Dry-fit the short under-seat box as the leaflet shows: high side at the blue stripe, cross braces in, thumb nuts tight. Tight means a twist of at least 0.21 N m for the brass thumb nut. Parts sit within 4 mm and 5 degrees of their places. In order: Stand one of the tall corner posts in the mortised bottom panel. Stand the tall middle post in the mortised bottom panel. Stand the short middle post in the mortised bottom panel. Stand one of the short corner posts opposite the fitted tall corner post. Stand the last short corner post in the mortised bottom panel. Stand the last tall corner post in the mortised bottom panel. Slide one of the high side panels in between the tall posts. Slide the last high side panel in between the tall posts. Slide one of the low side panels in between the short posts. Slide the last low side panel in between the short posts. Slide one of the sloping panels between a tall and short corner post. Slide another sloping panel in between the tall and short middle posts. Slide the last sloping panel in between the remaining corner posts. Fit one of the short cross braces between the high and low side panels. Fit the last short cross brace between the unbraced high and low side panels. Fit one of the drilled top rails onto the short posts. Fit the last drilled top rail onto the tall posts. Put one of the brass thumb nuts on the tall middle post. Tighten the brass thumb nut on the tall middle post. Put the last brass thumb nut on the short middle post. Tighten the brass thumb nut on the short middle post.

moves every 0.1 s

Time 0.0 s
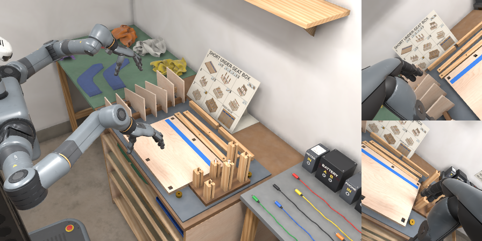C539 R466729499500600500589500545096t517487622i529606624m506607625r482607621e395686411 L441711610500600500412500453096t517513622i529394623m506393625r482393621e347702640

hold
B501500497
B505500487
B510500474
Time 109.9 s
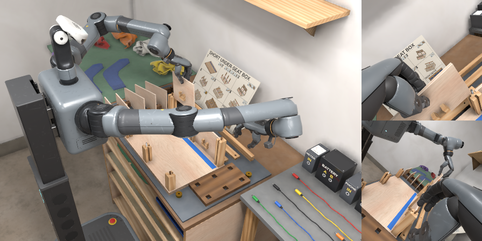C539 R561724503479595523436469570046t517516623i526578625m506578625r487540566e503678474 L506719601508599493408504460000t517463623i524445625m506447624r487450621e406671647

hold
L498500500500499500500
L499500499500498500500
L499500499
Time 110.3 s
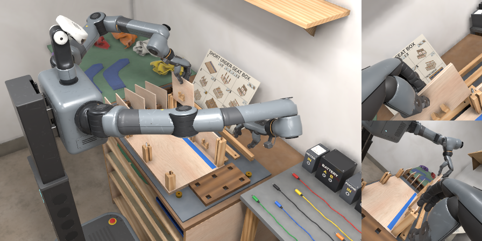C539 R561724503479595523436469570046t517516623i526578625m506578625r487540566e503678474 L505720602508599493409504459000t517463623i524445625m506447624r487450621e406671647

L499499499500499500500
L499499500
L499500501
L499501502500501500500t504470486i498520490m500505498
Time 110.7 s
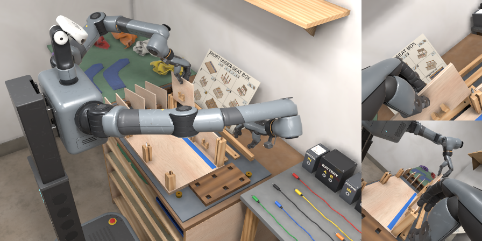C539 R561724503479595523436469570046t517516623i526578625m506578625r487540566e503678474 L505720602508599493409504458000t517463623i524445625m506447624r487450621e406671647

L499501503
L499500503501500501500
L499501502501499501500
L500501501501499500500
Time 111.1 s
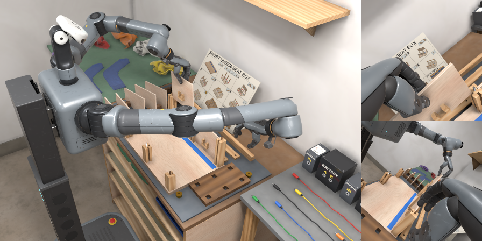C539 R561724503479595523436469570046t517516623i526578625m506578625r487540566e503678474 L504720603507600494409504458000t517463623i524446625m506447624r487450621e405671647

L500500501501499500500
hold
hold
hold
L499500499501500501500
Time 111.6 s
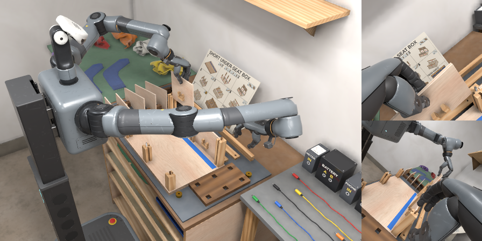C539 R561724503479595523436469570046t517516623i526578625m506578625r487540566e503678474 L504721603507600495410504458000t517463623i524446625m506447624r487450621e405671647

L500501499502500501500
L501502498502500501500
L501502498502500501500
L501503497502500501500
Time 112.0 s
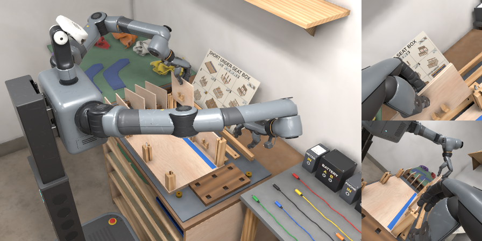C539 R561724503479595523436469570046t517516623i526578625m506578625r487540566e503678474 L505721603505600497409504458000t517463623i524446625m506447624r487450621e407671646

L501503497502500501500
L501502497502500501500
L501500498
L501500498
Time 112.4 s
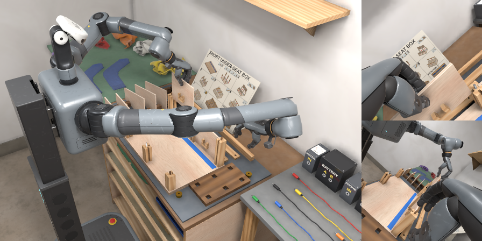C539 R561724503479595523436469570046t517516623i526578625m506578625r487540566e503678474 L505722601504600500409504458000t517463623i524446625m506447624r487450621e409670645

L500500498500501500500
L499500499
L498499499500501500500
L499499499500501500500
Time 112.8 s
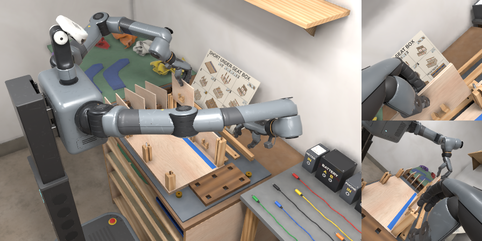C539 R561724503479595523436469570046t517516623i526578625m506578625r487540566e503678474 L505723601504600500409504459000t517463623i524446625m506447624r487450621e409670645

L499500499500501501500
L500501499
L502501498501499500500
hold
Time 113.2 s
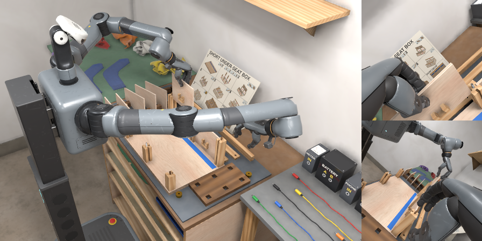C539 R561724503479595523436469570046t517516623i526578625m506578625r487540566e503678474 L505723600503600500409503459000t517463623i524446625m506447624r487450621e410670645

hold
hold
hold
hold
L500504500
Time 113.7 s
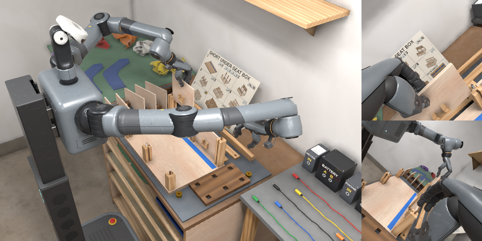C539 R561724503479595523436469570046t517516623i526578625m506578625r487540566e503678474 L506723600504600501409504459000t517463623i524446625m506447624r487450621e410670645

L500509500
L500516499500500501500m500504498r500506497
L501522499
L501527500
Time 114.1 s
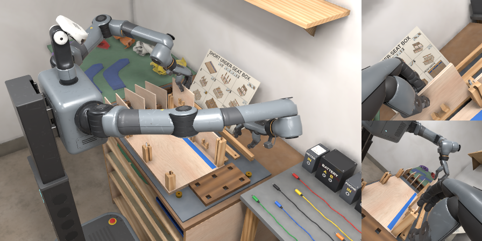C539 R561724503479595523436469570046t517516623i526578625m506578625r487540566e503678474 L506731600503600501409503459000t517463623i524446625m506447624r487450621e412673645

L500528499501500500500
L500528499
L500528499
L500528499
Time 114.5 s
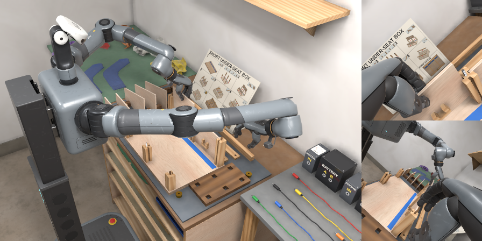C539 R561724503479595523436469570046t517516623i526578625m506578625r487540566e503678474 L506744600503600501409503459000t517463623i524446625m506447624r487450621e414678645

L501528499
L501525499501500501500
L500521499
L500515500
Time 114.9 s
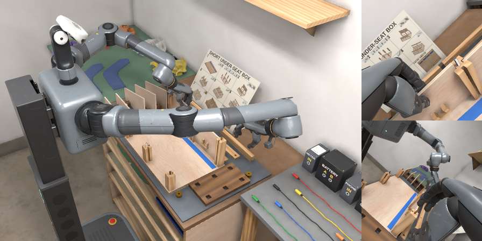C539 R561724503479595523436469570046t517516623i526578625m506578625r487540566e503678474 L506754599501600502409502459000t517463623i524446625m506447624r487450621e416682644

L499511500
L499508500
L500506500
L500503500
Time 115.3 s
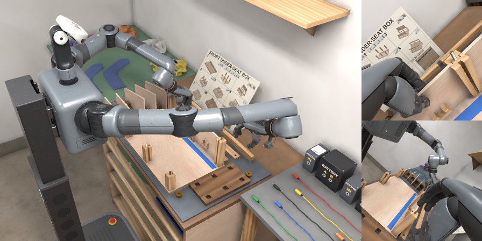C539 R561724503479595523436469570046t517516623i526578625m506578625r487540566e503678474 L506757600502600502409502459000t517463623i524446625m506447624r487450621e417684644

L500501500
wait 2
Lt502484494i499511495m500502499r500503498
Lt499500500i500501500m500501500r500501500
Lt500501500i500499500m500499500r500499500
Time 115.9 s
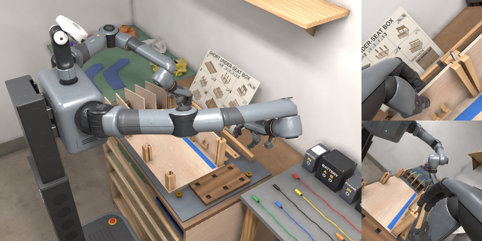C539 R561724503479595523436469570046t517516623i526578625m506578625r487540566e503678474 L506757599502600502409503459002t517465623i524445625m506447624r487450621e417684644

Lt500501500i500498500m500498500r500498500
Lt500501500i500498500m500497500r500497500
Lt500502500i500497500m500497500r500497500
Lt500508500i501490500m500490501r499489500
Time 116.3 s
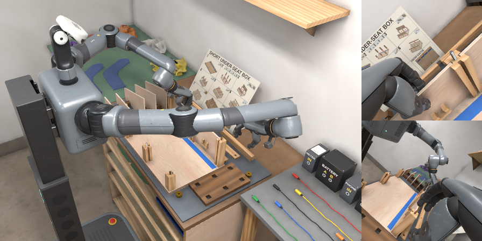C539 R561724503479595523436469570046t517516623i526578625m506578625r487540566e503678474 L506758599502600502409502459007t517467623i524442625m506444624r487446621e417684644

Lt500510500m500489500r499491500
Lt500507500m500491500r499492500
Lt500502500r499493500
hold
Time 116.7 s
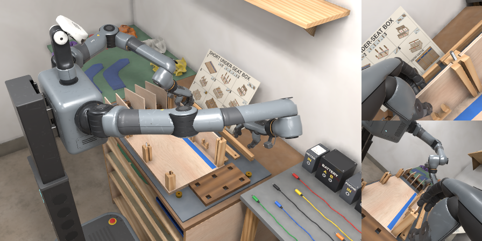C539 R561724503479595523436469570046t517516623i526578625m506578625r487540566e503678474 L506758599502600502409502459024t517474623i525433625m506433624r486436621e417684644

hold
Lr500498500
hold
L500497500
L500494500
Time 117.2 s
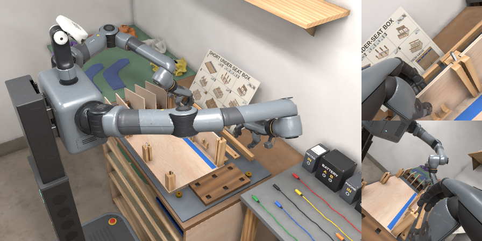C539 R561724503479595523436469570046t517516623i526578625m506578625r487540566e503678474 L507757599502600502409503459024t517474623i525433625m506433624r486433621e417684644

L500487500
L499480500
L496475501500497500500
L491473503500493500500
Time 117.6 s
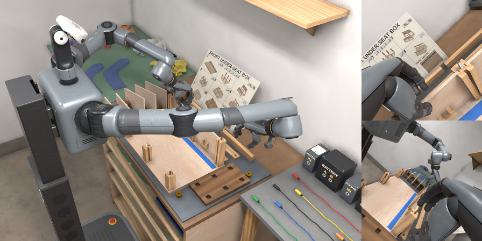C539 R561724503479595523436469570046t517516623i526578625m506578625r487540566e503678474 L505748600502600502410503456024t517474623i525433625m506433624r486433621e416681644

L483478506499485500500
L473489510499476500500
L466498513499469500500
L462503514500465500500
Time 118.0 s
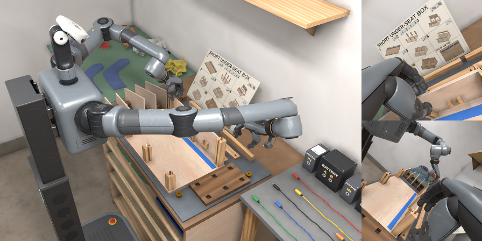C539 R561724503479595523436469570046t517516623i526578625m506578625r487540566e503678474 L493744604502600501433502426024t517474623i525433625m506433624r486433621e412677645

L460506514500463500500
L459508515500462500500
L458509515499462500500
L458508515499462501500e496499502
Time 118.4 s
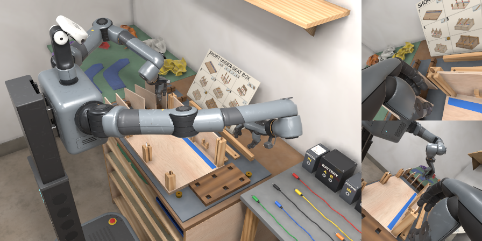C539 R561724503479595523436469570046t517516623i526578625m506578625r487540566e503678474 L476747610503600501482501402024t517474623i525433625m506433624r486433621e410678647

L458508515500462501500e497487499
L458508515500462501500e495477497
L458508515499462501500e492478497
L458507515499461501500e487484501
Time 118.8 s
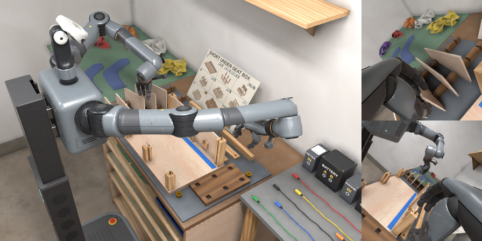C539 R561724503479595523436469570046t517516623i526578625m506578625r487540566e503678474 L458750617502600501537500407024t517474623i525433625m506433624r486433621e407670646

L458507515499462501500e482491505
L458508516499462501500e477500509
L458508516499461501500e471506512
L458508516500461501500e467508512
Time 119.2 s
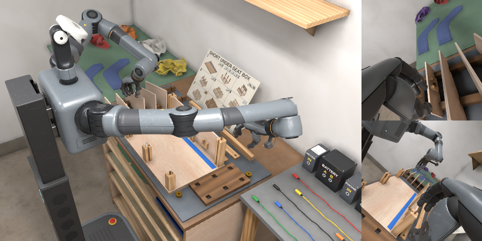C539 R561724503479595523436469570046t517516623i526578625m506578625r487540566e503678474 L440753624502600500581499442024t517474623i525433625m506433624r486433621e397669650

L458508515500462501500e461506511
L458508515499463501500
L459508515499463501500
L459508514499463501500
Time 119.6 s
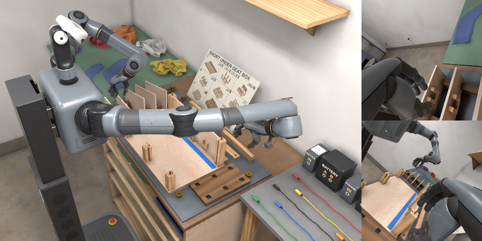C539 R561724503479595523436469570046t517516623i526578625m506578625r487540566e503678474 L423756630501600500600499494024t517474623i525433625m506433624r486433621e379672654

L461510514499465501500
L464511513499468500500
L472514510500475500500
L482518506500484501500
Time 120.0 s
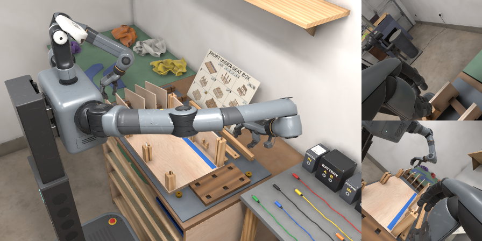C539 R560724503479595523436469570046t517516623i526578625m506578625r487540566e504678474 L409762635501600500593500536024t517474623i525433625m506433624r486433621e360674652

L492518503500492501500
L498514501500497500500
L500508500
hold
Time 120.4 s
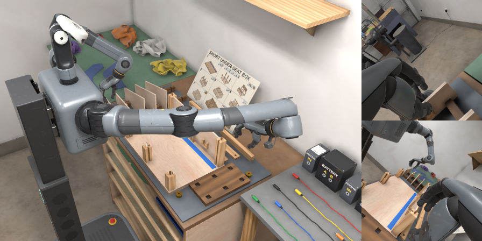C539 R561724503479595523436469571046t517516623i526578625m506578625r487540566e503678474 L408767635500600500591500541024t517474623i525433625m506433624r486433621e360675653

hold
L500500500
hold
L500501500
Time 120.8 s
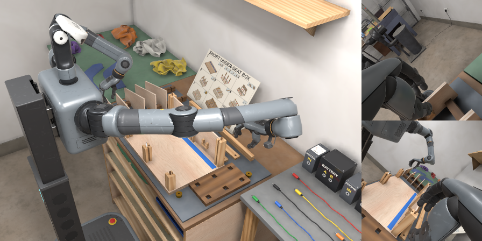C539 R561724503479595523436469570046t517516623i526578625m506578625r487540566e503678474 L408767635500600500591500541024t517474623i525433625m506433624r486433621e360675653

L499503499
L498508497
L498514496500500501500
L498518497
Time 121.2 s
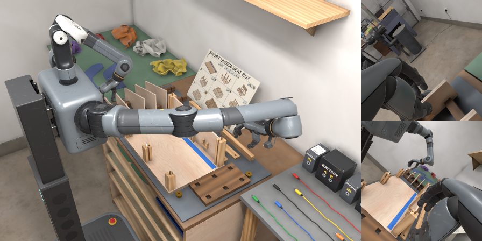C539 R561724503479595523436469570046t517516623i526578625m506578625r487540566e503678474 L407772634499600500591501541024t517474623i525433625m506433624r486433621e361677653

L499519498
L499516499
L499511500
L499505500
